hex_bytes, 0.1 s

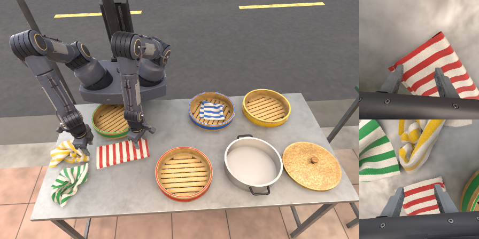R -468 970 660, 0 100 2, -1 -2 100, 53. L -226 1012 721, 0 100 1, -46 1 -89, 55. Base. Camera 1796, -2 76 65, 100 2 0

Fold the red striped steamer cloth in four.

87D7AD7C27F78098458888117F68008028028E6826800800800
